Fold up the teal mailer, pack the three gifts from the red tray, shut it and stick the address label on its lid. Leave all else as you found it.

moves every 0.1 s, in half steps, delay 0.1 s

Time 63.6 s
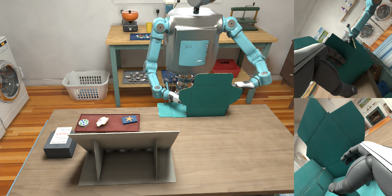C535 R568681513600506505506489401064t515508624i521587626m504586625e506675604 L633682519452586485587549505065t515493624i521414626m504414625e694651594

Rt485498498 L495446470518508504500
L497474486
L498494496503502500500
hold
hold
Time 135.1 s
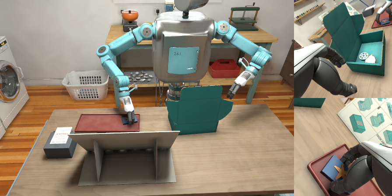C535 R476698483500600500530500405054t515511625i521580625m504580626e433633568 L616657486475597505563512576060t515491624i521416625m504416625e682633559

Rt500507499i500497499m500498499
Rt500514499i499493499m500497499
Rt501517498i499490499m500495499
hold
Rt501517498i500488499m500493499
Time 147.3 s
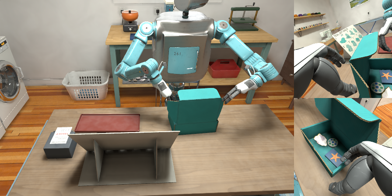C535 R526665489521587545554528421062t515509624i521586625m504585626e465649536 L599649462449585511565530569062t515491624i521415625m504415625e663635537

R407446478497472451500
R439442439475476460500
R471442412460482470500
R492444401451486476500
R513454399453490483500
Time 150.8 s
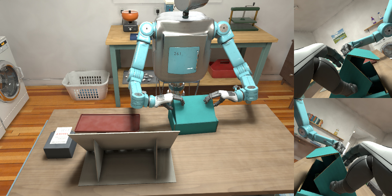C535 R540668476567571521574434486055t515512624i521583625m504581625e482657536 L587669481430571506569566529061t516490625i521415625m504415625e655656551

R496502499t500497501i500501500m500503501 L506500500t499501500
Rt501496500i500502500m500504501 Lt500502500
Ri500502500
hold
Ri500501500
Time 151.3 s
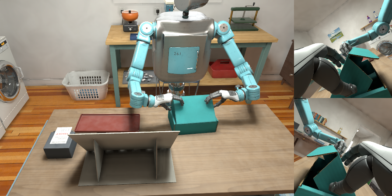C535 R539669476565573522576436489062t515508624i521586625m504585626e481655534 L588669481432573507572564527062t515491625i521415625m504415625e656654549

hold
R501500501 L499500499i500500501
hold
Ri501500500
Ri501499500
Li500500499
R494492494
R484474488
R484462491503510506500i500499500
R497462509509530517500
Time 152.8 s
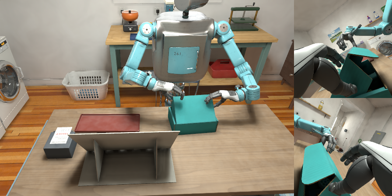C535 R538656480553585506575457450062t515508624i522585625m504585626e469659546 L588669481432573507572564527062t515491625i521414625m504415625e656654549

R563500532516562526500 Li500502501
R581524525513556524500
R564532514509536514500
R533532503 L499500499500498500500i501502500
R510532498494502497500 L497500477501476499500e513504515
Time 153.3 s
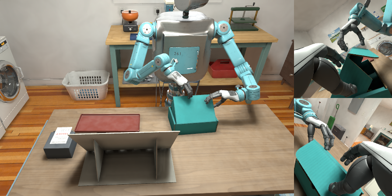C535 R554658488534594496548479415062t516508624i522585625m504585626e479662544 L588669481432573507572564527062t515492625i521414626m504415625e656654549

R503526497488498492500 L497502453501452499500e516510526
R501520496486498489500 L498516459500460500500e503514523
R500518492487498490500t499501500i499500500 L497532477i499499500
R498516487491498495500 L497534492
R498516484 L498524496
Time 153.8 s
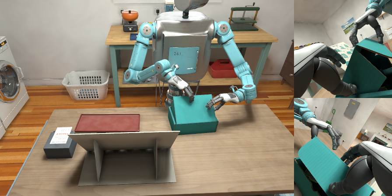C535 R555664487539591488546469417063t516508624i521586625m504585626e477666551 L587672473432573492563564544062t515492625i522416626m504415625e656657553

R501520484t499501501 L499518499
R501528482 Lt497503500
R500532489i500499501 Lt497505500
R500534497 Lt496506500
R499530504503500503500 Lt495507500
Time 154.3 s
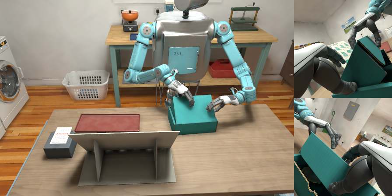C535 R556669483540591487546467418064t515507625i521586625m504585626e477666553 L588674472433573491563563544058t518487624i521415626m504415625e656657553

R499528507509502505500t499503500i500497500 L494512500499500501500t495508499
R500526508513502510500 Lt495509499
R500524511519502512500t499503499m499498499 L496510499t494509499
R499516516527502518500t499503499i500499499 L496490499t494510500
R499512518533500523500t499503499i500501499 L503468500499502501500
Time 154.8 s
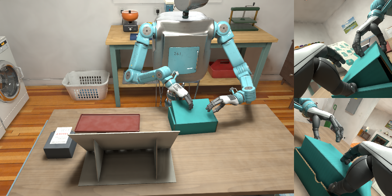C535 R556675486535593493546476415064t515508625i521584626m505588625e478667553 L588674472433573491563564544059t517489624i521415626m504415625e655657553

R500510514532500522500t501500500m499494500 L544452514499512501500t496507500
R503514508526498516500t501499500i500501500 L593446533500526500500t502498500
R502516504519498512500t501498500m500495500 L617448542500532500500t503495500
R501516501512500508500 L616452541499532501500t503494500
R500512500507500504500m500497501 L576468528500522500500
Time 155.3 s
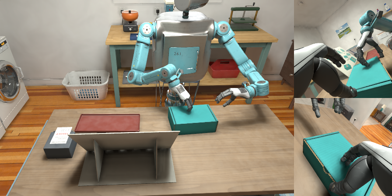C535 R555678489520597516549504413061t515509624i521585625m503585625e483664544 L603663478432573501569564534066t513495624i521415626m504415625e664651553

L529486511
hold
Rm500499501 L500500500501502501500
Rm500499501
L500500500500500500500
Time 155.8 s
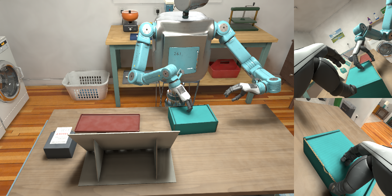C535 R555679489518597517548507413061t515508624i521585625m504584625e484663543 L613659482432573508572564527062t514492624i521415626m504415625e667647552

Rm500500502 Le506494500
hold
Rm500501502 L501500499
R499506504 L497502500500498497500t501497500i500501499m500502500
R496478510501500501500 L475502509501488476500t501491500i500507499m500508500
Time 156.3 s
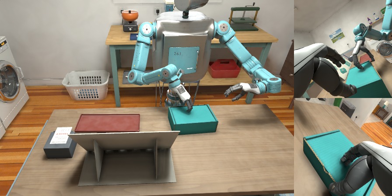C535 R555678489518597517548506413061t515508624i521585625m504584625e484663543 L613659482432573507572564527062t514492624i521415626m504415625e668646552

R492446514500502500500m500501501 L451504522503478450500t501487501i500511500m500512500
R460438493484506496500m500500499 L437502531503472436500i500511500m500511500
R423462465467510494500 L432502534501468432500t500497500i500502500m500500499
R400484446457514493500 L429504532501468432500t500501500i500501500m500501500
R394492440453516491500 L431504529501468435500t500501500
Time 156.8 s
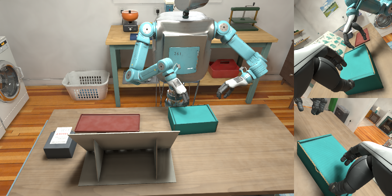C535 R547669487521598505545495411062t515508624i521585625m504585626e477662544 L602661488469595500586528544038t515480625i521426625m504426625e675640554

R394496438453516491500 L454502517497476456500t500493499i500505500m500504500
R394498438452516493500 Lt500499500i500501500m500501500
R395500439452516493500e457502572 L499500501500498497500t500497500i500501500m500501500
R395500439452514493500e469502564 L503500500t500492499i500505499m500503500
R394502438452516493500e480500550 Lt500499500i501500500m500499500
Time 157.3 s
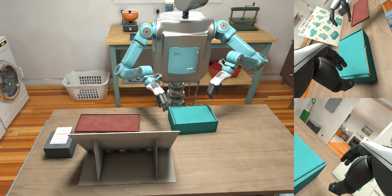C535 R519667469525588461530454416062t515508624i521585625m504585625e459662563 L594661492502600497582501558036t515478624i521428625m504427625e670636544

R394502438452516493500e487498534 Lt500502500i501500500m500501500
R397502438452516493500e493498516
R396502435453516491500
R396502435453516491500
R399500438453516491500
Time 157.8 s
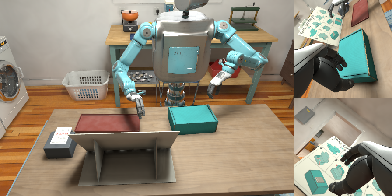C535 R490666450523561424515421441062t515508624i521585625m504585625e455660570 L594661492502600497582501558034t515478624i522429625m504429625e670636544

R434500459466512495500
R474500484
hold
hold
hold
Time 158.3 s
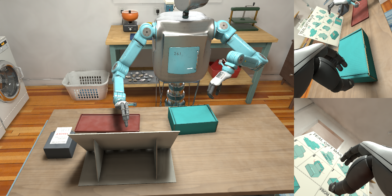C535 R475665441518541410508409460062t515508624i521585625m504585625e456659563 L594661492502600497582501558034t515478624i522429625m504429625e670636544

B501494497
B502483492
B502469486
B503457480
B504448475
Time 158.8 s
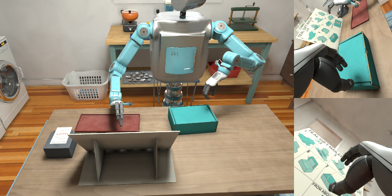C535 R465665442516541410507409460062t515508624i521585625m504585625e448659565 L585662490501600497583501556034t515478624i522429625m504429625e661636541

B504443473
B504441473
B504443474
B504449476
B503458479
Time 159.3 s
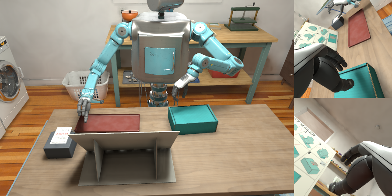C535 R417666450507541409503409459062t515508624i521585625m504585625e413659574 L541661485501600497588500547034t515478624i522429625m504429625e623636528

R503498500 B503469485
B502482492
hold
hold
hold
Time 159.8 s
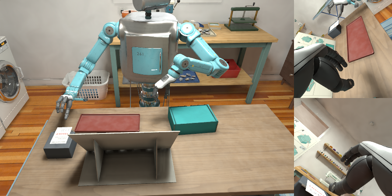C535 R395666455502541409501409459062t515508624i521585625m504585625e397659579 L520661484501600497590500543034t515478624i522429625m504429625e604636523

hold
hold
hold
hold
R499536501t500506500i500495500m500495500
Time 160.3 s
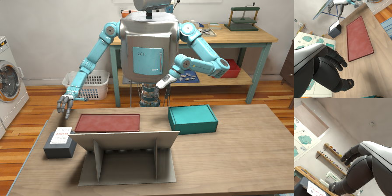C535 R396665455502541409501409459062t515508624i521585625m504585625e397659579 L521661484501600497590501543034t515478624i522429625m504429625e605636523

R496572502i500494500
R496586502t500506500m500495500
R496580502t500504500i500495500m500495500
R498550490t500504500i500495500m500495500
R499518477t500504500i500495500m500495500
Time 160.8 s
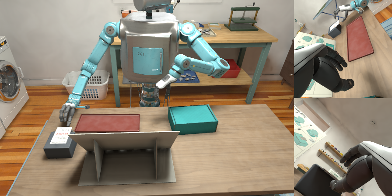C535 R395682455502541409501409459049t516515624i521579625m504579626e401661575 L521661484501600497590501543034t515478624i522429625m504429625e605636523

R499502472t500504500i500495500m500495500
R499500475t500503500i500496500m500495500
R500500483t500504500i500496500m500495500
Ri500496500m500494500
Rt499504500i500496500m500495500
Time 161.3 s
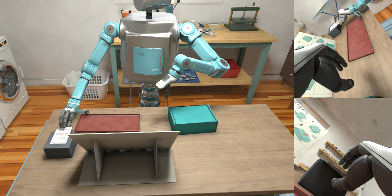C535 R395684449502541409501409459037t516520624i521571625m504571626e403660567 L521661484501600497590501543034t515478624i522429625m504429625e605636523

Rt499504500i500496500m500494500
Rt500504500i500496500m500494500
Rt500504500i500496500m500494500
Rt500504500i500496500m500494499
Rt500504500i500496500m500494499
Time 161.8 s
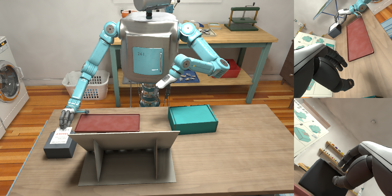C535 R395684449502541409501409459023t515525624i521565625m504562626e403660567 L521661484501600497590501543034t515478624i522429625m504429625e605636523

Rt500504500i500496500m500495500
Rt500504500i500496500m500496500
Rt500504500i500495500m500496500
R500500500t500504500i500495500m500501500
Rt500505500i500495500
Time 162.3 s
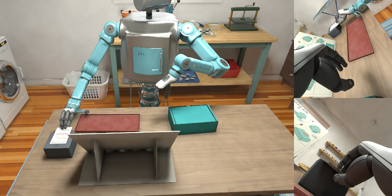C535 R395684449502541409501409459011t515531624i521559625m504556626e403660567 L521661484501600497590501543034t515478624i522429625m504429625e605636523

Rt500505500i500495500
Rt500505500i500498500
Rt500505500i500500499
Rt500504500
R500500500t500504500
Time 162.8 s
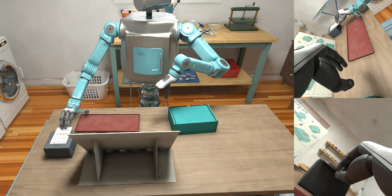C535 R395684449502541409501409459003t515538624i521555626m504557625e403660567 L521661484501600497590501543034t515478624i522429625m504429625e605636523

R500494500t500501500i500499500m500499500
R500480500t500504498i500496499m500498499
R500462500t500507497i500494498m500497499
R500436494t501509497i500494498m500497499
R505418489m500497499
